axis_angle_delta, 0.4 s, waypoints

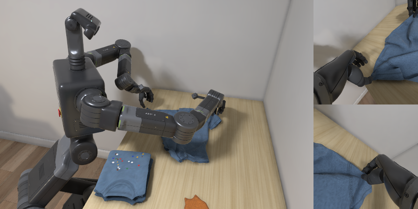R 680 -102 44, 13 12 -98, 73 66 18, 0, tips 16 39 125, 22 51 126, 6 49 126, -13 47 121, -28 49 109. L 374 113 69, 18 -7 -98, -88 -45 -13, 47, tips 15 -16 124, 21 -78 126, 4 -78 125, -13 -78 122, -28 -80 109. Base. Camera -55 -959 791, 35 77 -54, 91 -42 -1

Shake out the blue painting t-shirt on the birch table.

right position: 0.0 0.0 0.0; thumb: 0.5 3.9 -2.2; index: -0.3 -2.2 -1.0; middle: -0.1 -1.2 -0.7; ring: 0.0 0.0 0.0; little: 0.0 0.0 0.0
left position: 2.6 -0.1 2.5; rotation: 0.25 0.49 0.83 13.1; gripper: 4.8; thumb: 0.0 0.0 0.0; middle: 0.0 0.0 0.0; ring: 0.0 0.0 0.0; little: 0.0 0.0 0.0
base: 0.0 0.0 0.0
